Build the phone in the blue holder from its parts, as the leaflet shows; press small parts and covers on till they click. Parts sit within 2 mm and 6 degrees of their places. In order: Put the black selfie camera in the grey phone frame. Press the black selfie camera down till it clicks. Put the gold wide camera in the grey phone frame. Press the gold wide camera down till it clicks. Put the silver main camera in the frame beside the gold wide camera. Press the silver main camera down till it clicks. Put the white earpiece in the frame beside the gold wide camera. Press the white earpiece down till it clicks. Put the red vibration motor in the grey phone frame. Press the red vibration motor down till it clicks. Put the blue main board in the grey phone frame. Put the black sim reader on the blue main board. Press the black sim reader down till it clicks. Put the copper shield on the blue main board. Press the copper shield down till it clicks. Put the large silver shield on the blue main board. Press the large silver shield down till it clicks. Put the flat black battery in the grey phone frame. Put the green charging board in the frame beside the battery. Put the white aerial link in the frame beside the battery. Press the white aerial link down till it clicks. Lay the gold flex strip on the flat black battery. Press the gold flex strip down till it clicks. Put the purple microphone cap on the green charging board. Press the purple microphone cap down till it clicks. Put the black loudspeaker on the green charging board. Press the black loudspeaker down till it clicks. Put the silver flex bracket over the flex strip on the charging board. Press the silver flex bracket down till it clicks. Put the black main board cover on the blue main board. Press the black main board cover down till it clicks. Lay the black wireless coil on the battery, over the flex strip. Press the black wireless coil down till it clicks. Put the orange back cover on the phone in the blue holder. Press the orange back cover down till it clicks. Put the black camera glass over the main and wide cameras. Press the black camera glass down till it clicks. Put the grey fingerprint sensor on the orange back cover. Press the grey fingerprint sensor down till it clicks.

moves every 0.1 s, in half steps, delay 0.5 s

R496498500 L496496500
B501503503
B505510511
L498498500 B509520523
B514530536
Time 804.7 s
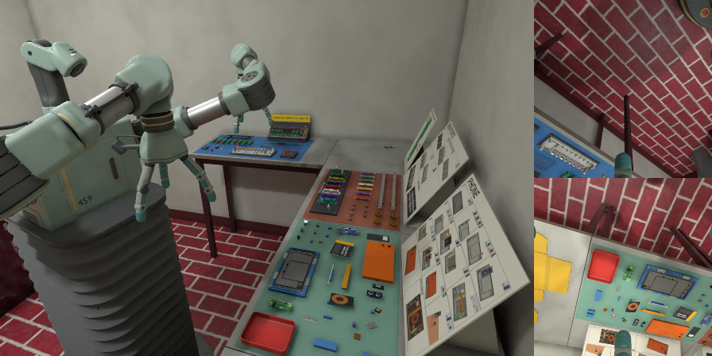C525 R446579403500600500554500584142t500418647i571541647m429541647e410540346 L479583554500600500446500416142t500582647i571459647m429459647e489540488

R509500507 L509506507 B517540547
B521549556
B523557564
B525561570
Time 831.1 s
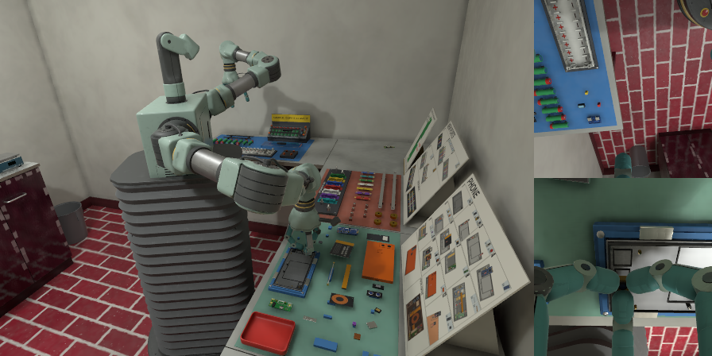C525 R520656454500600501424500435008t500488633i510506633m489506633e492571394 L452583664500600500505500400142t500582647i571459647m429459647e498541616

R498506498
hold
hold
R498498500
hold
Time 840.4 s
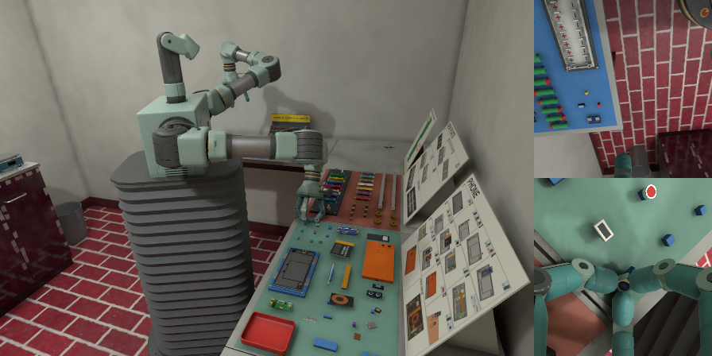C525 R526662501481587454403475493012t500487632i512507632m488507632e522578467 L452583664500600500505500400142t500582647i571459647m429459647e498541616

hold
R498496498
hold
R498494498
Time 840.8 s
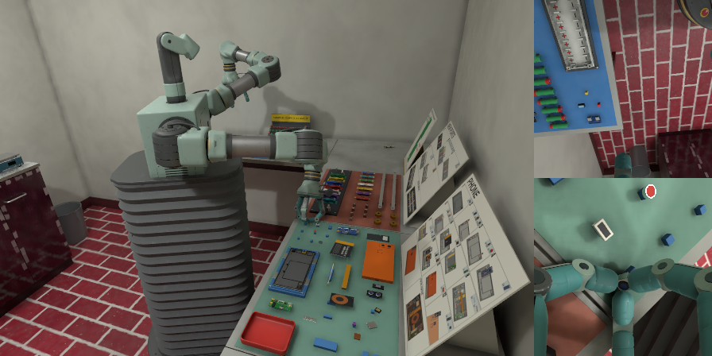C525 R526661501481587454403475493011t500487633i512507633m488507633e522578467 L452583664500600500505500400142t500582647i571459647m429459647e498540616

R498492498
R498488498
R498488498
R498490498
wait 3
R498484498
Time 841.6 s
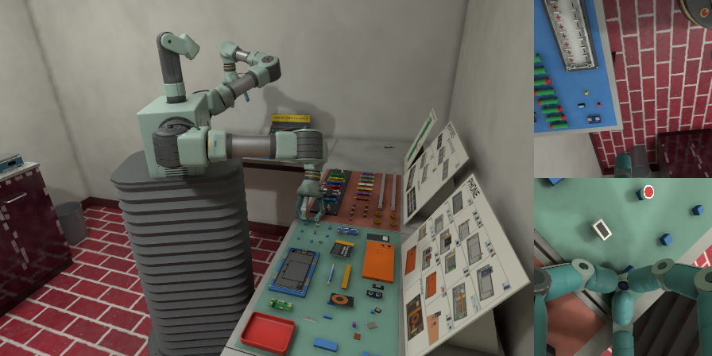C525 R526661501481587454403475493011t500487633i512507633m488506633e522578467 L452583664500600500505500400142t500582647i571459647m429459647e498540616

R497470492502500500500
R498456470512498497500
R496456440522498492500
R495466404533498490500
R494480382541498487500
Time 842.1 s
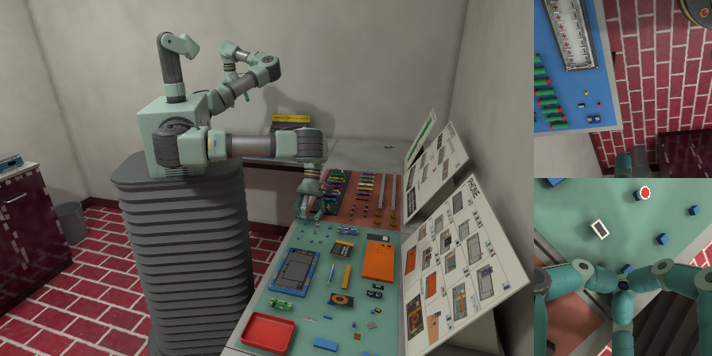C525 R526660501481587454403475493011t500487633i512507633m488506633e522577467 L452583664500600500505500400142t500582647i571459647m429459647e498540616

R493490368547496485500
R491496366549496481500
R491498366549496481500
R489498370547496481500
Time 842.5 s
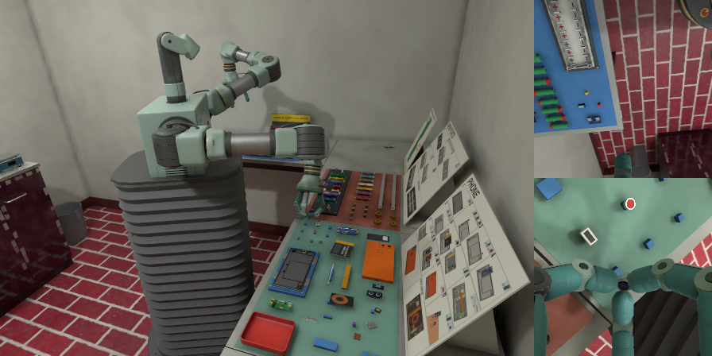C525 R526654497483589458403477491011t500487633i512507633m488506633e522572459 L452583664500600500505500400142t500582647i571459647m429459647e498540616

R492500380541496483500
R493504394533498486500
R495514428521498490500
R495522460
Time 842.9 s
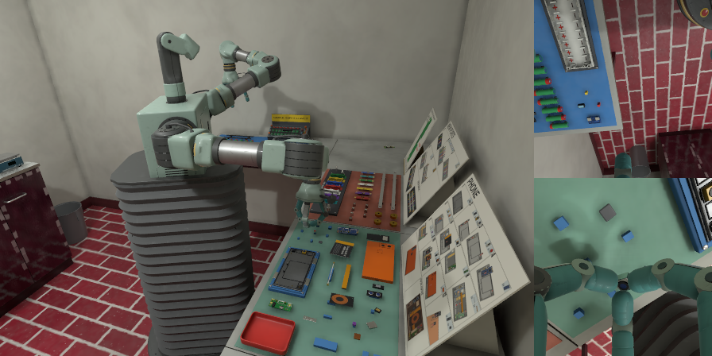C525 R525652477492598483402489485011t500487633i512507633m488506633e514571423 L452583664500600500505500400142t500582647i571459647m429459647e498540616

R499518486
R500510496
hold
hold
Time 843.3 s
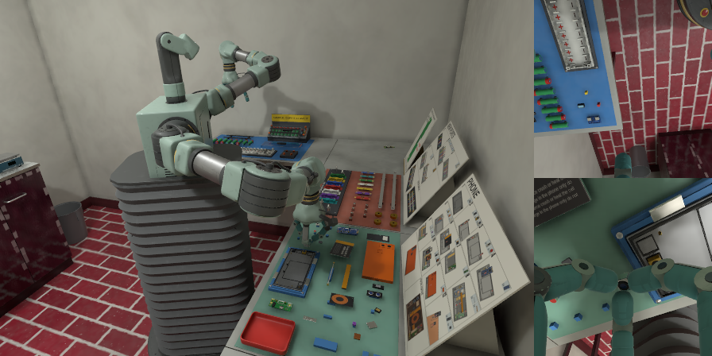C525 R524652458503600508402504481011t500487633i512507633m488506633e492575393 L452583664500600500505500400142t500582647i571459647m429459647e498541616

hold
R498502500500502498500
R498506500
R498506502
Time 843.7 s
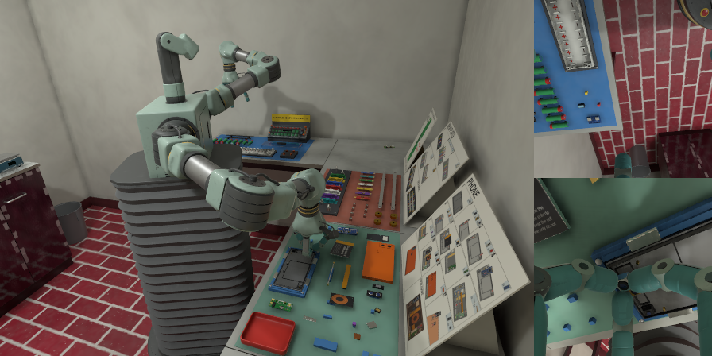C525 R524656453504599513402507481011t500487633i512507633m488506633e486577388 L452583664500600500505500400142t500582647i571459647m429459647e498541616

R498504502
R498502500
hold
hold
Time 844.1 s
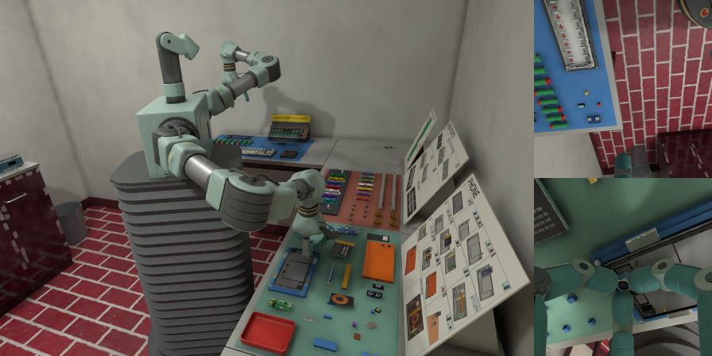C525 R524656453505599512402507481011t500487633i512507633m488506633e485577388 L452583664500600500505500400142t500582647i571459647m429459647e498541616

hold
R498500500498502498500
R498502500
hold
